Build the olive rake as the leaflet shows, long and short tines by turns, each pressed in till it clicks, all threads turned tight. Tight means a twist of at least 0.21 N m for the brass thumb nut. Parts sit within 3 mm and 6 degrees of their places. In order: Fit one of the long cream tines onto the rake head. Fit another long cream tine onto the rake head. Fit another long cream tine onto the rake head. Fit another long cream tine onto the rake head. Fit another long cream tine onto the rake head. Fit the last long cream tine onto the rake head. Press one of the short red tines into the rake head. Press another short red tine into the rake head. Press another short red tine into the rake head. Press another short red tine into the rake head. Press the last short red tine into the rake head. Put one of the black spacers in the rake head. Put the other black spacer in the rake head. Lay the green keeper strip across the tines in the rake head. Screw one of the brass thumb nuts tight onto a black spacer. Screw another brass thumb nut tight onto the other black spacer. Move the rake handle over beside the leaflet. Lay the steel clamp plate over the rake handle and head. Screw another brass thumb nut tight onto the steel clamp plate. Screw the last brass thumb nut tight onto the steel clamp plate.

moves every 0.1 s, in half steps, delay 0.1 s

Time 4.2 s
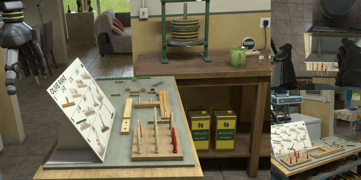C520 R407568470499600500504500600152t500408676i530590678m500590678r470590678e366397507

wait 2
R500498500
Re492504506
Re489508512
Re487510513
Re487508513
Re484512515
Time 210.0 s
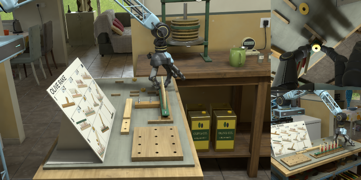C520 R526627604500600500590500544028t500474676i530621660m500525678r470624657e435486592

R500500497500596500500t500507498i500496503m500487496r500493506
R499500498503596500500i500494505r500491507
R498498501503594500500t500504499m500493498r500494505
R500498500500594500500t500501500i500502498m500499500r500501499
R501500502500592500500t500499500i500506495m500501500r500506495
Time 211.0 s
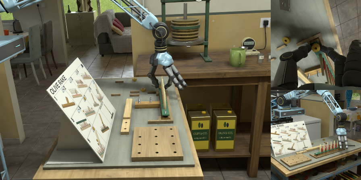C520 R526627604500600500594500467026t500474676i530615665m500523677r470618663e434487599

R502498499500404500500
R500500500500404500500i500508493m500502501r500506494
R499500498500406500500t500501500m500500501r500504496
R499498498500406500500t500504499i500507494m500495499r500500499
R500498500500448500500t500502500i500506495m500498500r500502498
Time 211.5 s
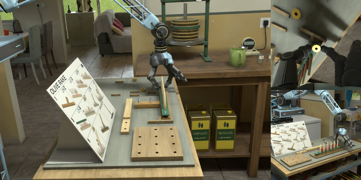C520 R526627604500600500584500554028t500474676i530621661m500525678r470623658e436486589

R500500500500524500500t500501500r500501499
R500500500500578500500t500503499i500502498m500493498r500499502
R498500501500596500500t500506498i500496503m500489496r500495505
R500500500500598500500i500492507r500492506
R500500500500596500500t500507498i500491507m500490497r500492506
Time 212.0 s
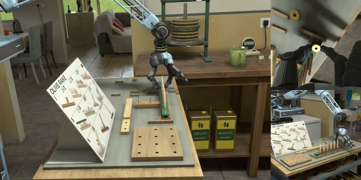C520 R526627604500600500599500516022t500477675i530618663m500522677r470621660e435486595

R500498500502594499500t500506499m500491498r500493505
R500500500502594499500t500503499i500499500m500496499r500500501
R500500500500596500500t500500499i500504497m500501500r500504497e491512543
R500500500500566500500t500499500i500504497r500505496
R499500498500492500500i500504497m500500499
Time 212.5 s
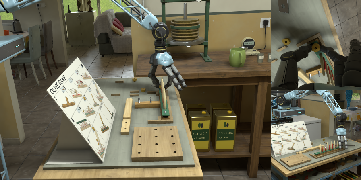C520 R526627604500600500575500434026t500475675i530614666m500524678r470617664e432488605

R499500496500430500500i500501499
R500500497500406500500
R500500500498402501500i500499501m500499500
R500498500498404501500t500501499i500498502
R500498500500404500500
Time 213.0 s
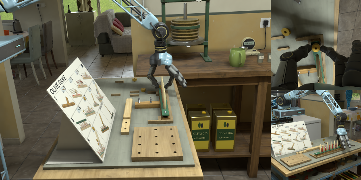C520 R526627604500600500600500495026t500475675i530616664m500524677r470619661e435486596

R499500498500404500500t500499500i500509492m500501501r500505496
R500500500500406500500t500502500i500509493m500497500r500503497
R500500500500424500500t500505499i500504496m500492498r500496503
R499498498500492500500t500507498i500496503m500489496r500492506
R499498498500562500500i500492506r500492506e492498532
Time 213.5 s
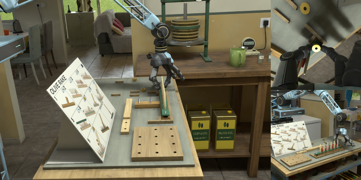C520 R526627604500600500575500566027t500475675i530620661m500525678r470620661e436486588

R500500500500594500500i500492506r500492506
R500500500500598500500t500506499i500492506m500490497r500492505
R500498500502596499500i500492505r500492505
R500498500502596499500i500492505r500492505
R501500502500596500500t500504499i500496502m500495499r500496502
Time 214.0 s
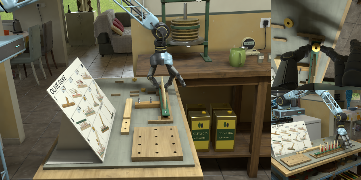C520 R526627604500600500599500487022t500477675i530609669m500522677r470608669e434486599

R501500502500594500500t500501499i500503498m500499500r500502499
R501500502500586500500t500500499i500506497m500501500r500505497
R499502498500524500500t500499500m500502500
R499502498500448500500t500499500
R499502498500410500500
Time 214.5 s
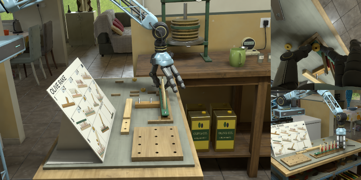C520 R526627604500600500579500438025t500475675i530612667m500523677r470609668e433487602

R500502500500404500500
R500500500500404500500
R500498500500404500500
R499498498500404500500t500501501i500513489m500501501r500515489e506496469
R500498500500404500500t500501500i500512490m500497500r500514490
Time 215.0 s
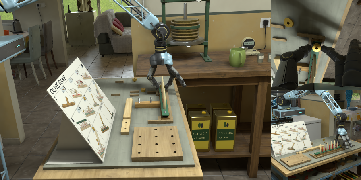C520 R526627604500600500597500524027t500475675i530612667m500525677r470610668e435486593

R500500500500408500500t500504499i500508494m500493498r500506495
R499500498500464500500t500507498i500498501m500488496r500495504
R499500498500540500500t500506498i500493506r500492506
R500500500500584500500i500492506r500492506
R500500500500596500500t500506498i500492506m500489497r500492506
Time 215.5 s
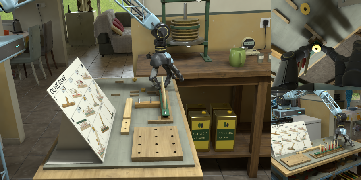C520 R526627604500600500588500547024t500477675i530616664m500524677r470616664e435486592

R499498498500598500500i500492505r500492505
R498498501500598500500t500507498i500492505r500492505
R500500503500596500500t500506498m500492498r500494504
R500500500500596500500t500502499i500501500m500497499r500501500
R502500499500596500500t500499500i500505497m500500499r500505497
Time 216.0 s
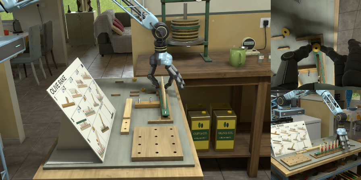C520 R526627604500600500591500459022t500478675i530606671m500522677r470605671e433487602

R501500502502574499500m500500499
R500500500500536500500t500500499m500498499
R498500497t500500499i500505497m500498499
Ri500505496m500497499
Rt500501500
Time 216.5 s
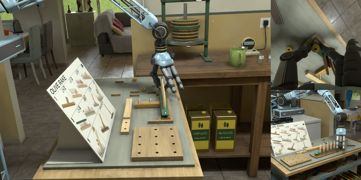C520 R526627604500600500566500425030t500474675i530610669m500527678r470610668e432489606

R498500497500478500500i500500499
R498500497500440500500t500502500m500496499
R499498496500414500500i500499501m500496499
R500498497500406500500m500498500
R500500500500404500500
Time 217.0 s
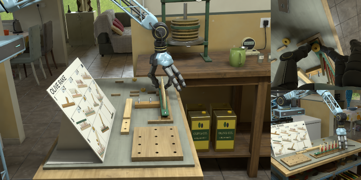C520 R526627604500600500593500463026t500474675i530611668m500523677r470611668e434487599

R500500500500404500500t500502499e508498471
R500498500498406501500
R500498500500406500500
R500500500500428500500t500501500m500499500
R499500498500466500500t500500501
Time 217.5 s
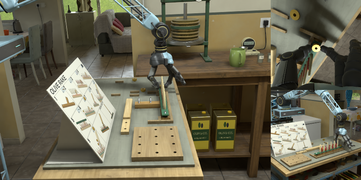C520 R526627604500600500588500548025t500476675i530611668m500524677r470611668e436486591

R498500501500492500500
Rt500499500
Rt500502501i500514489m500501501r500514489
Rt500504500
hold
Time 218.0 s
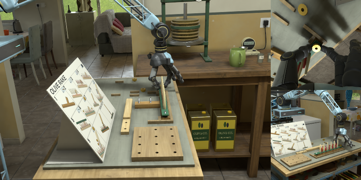C520 R526627604500600500583500555025t500476676i530617664m500525678r470617664e436486590

Rt500501500m500499500
Rt500510496i500499500m500483494r500499501
Rt500521491i500495504m500467485r500495504
Rt500529486i500492506m500457477r500492506
Ri500492506m500457477r500492506
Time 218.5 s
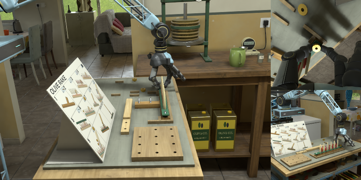C520 R526627604500600500584500555022t500478676i530621660m500523678r470621660e436486590

R500500500500516500500i500492506r500492506
R500500500500544500500i500492505r500492505
R500500500500548500500i500492505r500492505
R500498500500526500500i500492505r500492505
Rt500527487i500492505r500492505
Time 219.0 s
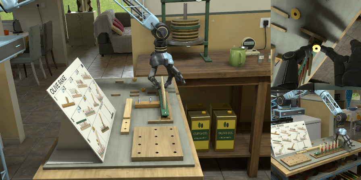C520 R526627604500600500595500531019t500480675i530609668m500522677r470609669e435486593

Ri500492505r500492505
Ri500492504r500492504
R500498500500518500500i500491504r500493504
R500498500500546500500
R500498500500550500500r500496502
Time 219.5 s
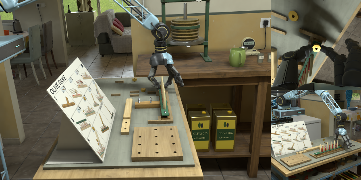C520 R526627604500600500598500521019t500480675i530597675m500522677r470598675e435486595

R500498500500528500500
hold
hold
R499498498500522500500
R499498498500540500500
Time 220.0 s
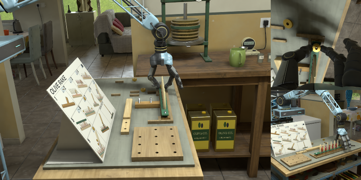C520 R526627604500600500600500502019t500480675i530595676m500522677r470595676e434486597

R499498498500532500500
hold
hold
R500498500500522500500
R500498500501542502500
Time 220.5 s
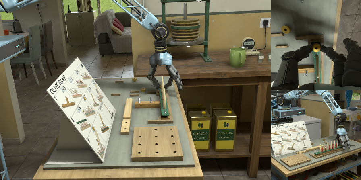C520 R526627604500600500598500483019t500479675i530595676m500522677r470595676e434487599

R500498500500532500500
hold
hold
R500498497501518502500
R500498497501530502500
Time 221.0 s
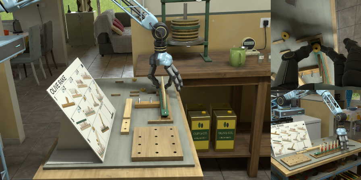C520 R526627604501600500594500465019t500479675i530595676m500522677r470595676e433487600

R500498500500522500500
R500500500
hold
hold
Rt500514495m500477491
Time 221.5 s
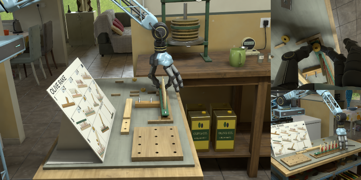C520 R526627604501600500589499455020t500479675i530595676m500522678r470595676e433487601

Rt500499500m500499500
Rm500501500
R501500502498504501500
R501500502t500500499m500501500
Rt500499500i500502499m500501500r500502499
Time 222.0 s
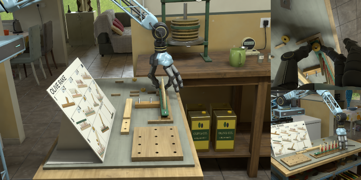C520 R526627604500600500588500453024t500476676i530595676m500524678r470595676e433487602

Rt500497500m500504500
hold
Rt500497499m500502500
Rt500499499
Rt500498500i500513494m500499500r500514492
Ri500516491r500517490
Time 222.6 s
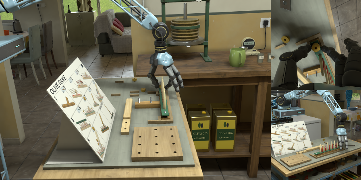C520 R526627604500600500588500453031t500473675i530596675m500527678r470596676e433487602

Ri500520488r500516490
Ri500516489r500515490
Ri500512491r500512492
Rt500497500i500508494m500502500r500510492
hold
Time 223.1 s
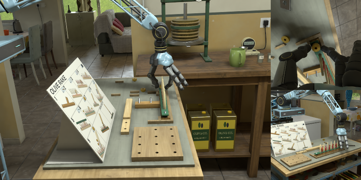C520 R526627604500600500588500453031t500472675i530621660m500526678r470621660e433487602

R500486500t500496500m500503500r500503497
R500462500r500505496
R493434501i500501499m500502500
R484414502
R462416507501492502500r500501499
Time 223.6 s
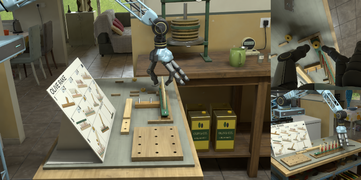C520 R525617604500600500588499453038t500468676i530624657m500530678r470624658e429478602

R436438513501480502500
R415468519500470500500
R402492522498468501500
R396504524498468501500
R397508521498468501500
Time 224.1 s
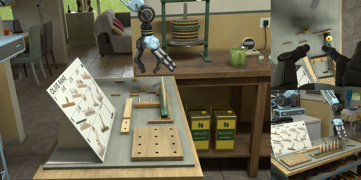C520 R504607609501600500597499474039t500468676i530625657m500530678r470625657e417458602

R397508521500468503500
R395510522500468503500
R396510524500468503500e461462508
R398510523498468501500e462464510
R398510523498468501500e465466505
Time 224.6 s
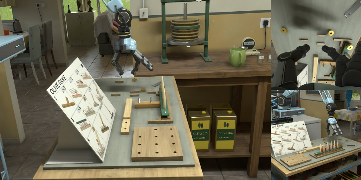C520 R476609615501600500600499505039t500468676i530625657m500530678r470625657e406446603

R397510521500470503500e467468503
R400512519500466503500
R405514522501462502500
R420530518500468500500
R439548513
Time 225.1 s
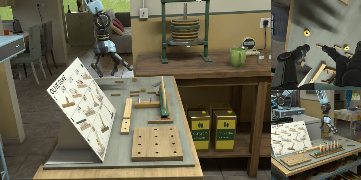C520 R449612620501600500593499536039t500468676i530625657m500530678r470625657e399440604

R461558508
R483552504500500503500
R494534499
R499514498
R500502500
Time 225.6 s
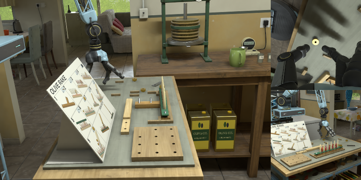C520 R442625622500600500592500540039t500468676i530625657m500530678r470625657e404446608

hold
hold
R500520503
R498540504
R498546501
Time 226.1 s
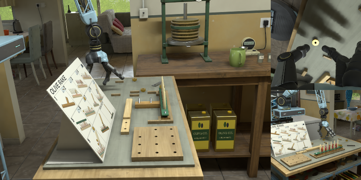C520 R442627622500600500592500540039t500468676i530625657m500530678r470625657e407450609

R500536500
R499526498
R500518500
R500510500
hold
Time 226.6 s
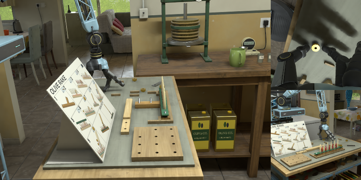C520 R442635623500600500592500540039t500468675i530625657m500530678r470625657e411455611

Rt500503500m500497500
Rt500504500m500495500
hold
Rt500504500m500495500
Rt500504500m500495500
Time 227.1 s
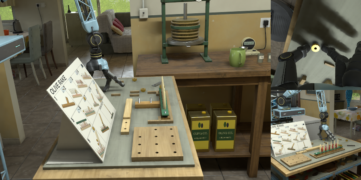C520 R442635622500600500592500540033t500470676i530625657m500527678r470625657e411455611

Rt500504500m500495500
Rt500504500m500494500
Rt500504500
Rt500505500m500494499
Rt500505500m500493499
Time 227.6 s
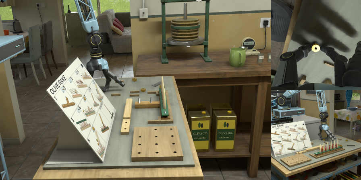C520 R442635623500600500592500540027t500475676i530625657m500525679r470625657e411455611

Rt500499500
Rt500502499m500496498
Rt500505498i500496504m500490496r500497503
Rt500509497i500493506m500486495r500493506
Rt500510497i500493506m500485495r500493506
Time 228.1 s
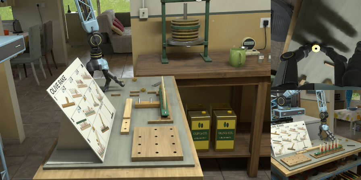C520 R442635622500600500592500540023t500476675i530622659m500522678r470622659e411455611

Ri500492506r500492506
Rt500509497i500492506r500492506
Ri500492506r500492506
Ri500492505r500492505
R502494499i500492505r500492505
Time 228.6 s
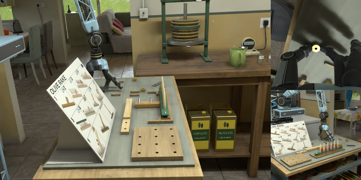C520 R442635622499600500592501540022t500477675i530611668m500522678r470611668e411455611

R502482499i500492505r500493505
R500462500i500492505r500492505
R498442501i500493504r500495503
R512430486i500496502r500501499
R532430459500502500500r500501499
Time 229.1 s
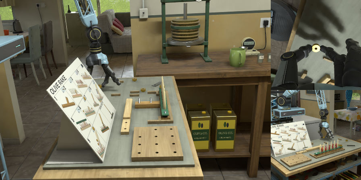C520 R443624622500600500592500540022t500477675i530600675m500522678r470601674e404446607

R553444438500504500500i500498501r500499500
R564464423500504500500
R569478419498506501500i500498501r500497502
R572482417r500496502
R571484415500504500500
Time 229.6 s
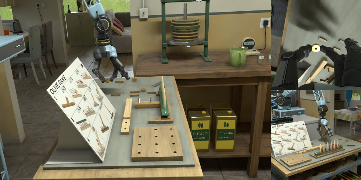C520 R460614602500600499593500536022t500477675i530598675m500522678r470600675e407442592

R571484415500506500500i500499500r500499500
R571484415500506500500r500499500
R572482417500504500500
R570482418499504498500i500498501r500497501
R569484417499504498500
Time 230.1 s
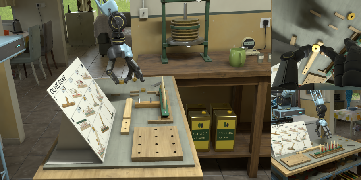C520 R479609579499600500595501532022t500477675i530596676m500522678r470596676e413445577

R569484417500504500500
R572484417502506499500
R572484417
R572484417499504498500
R572482417499506498500e525532467
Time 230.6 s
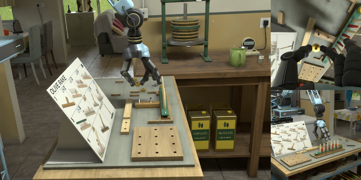C520 R499605557499600500596501528022t500477675i530595677m500522678r470595676e419452564

R571484415
R570486418499504498500
R570490418499506498500
R564506426500506500500
R551532439
